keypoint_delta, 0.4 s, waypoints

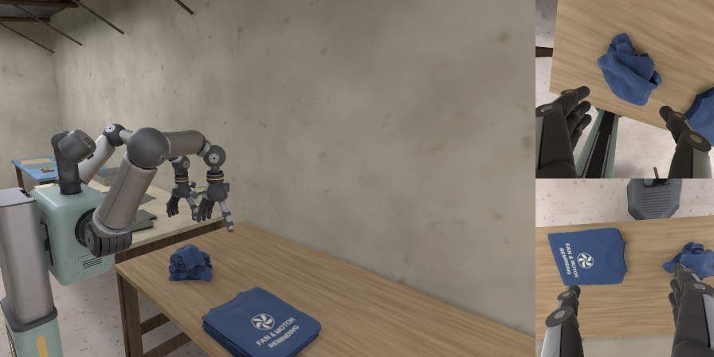R -176 433 1096, 0 100 0, -73 0 69, 126, tips 0 -75 145, 23 74 147, 0 74 147, -23 74 147. L -373 521 1406, -1 100 0, 89 0 -46, 100, tips 0 61 146, 23 -57 147, 0 -57 147, -23 -57 147. Base. Camera 804, 0 24 97, 100 -1 0

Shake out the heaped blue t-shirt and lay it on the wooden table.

R500500500500500500500500500 L506519498508499533496500470t500501499i500503500m500503500r500503500 B500500500
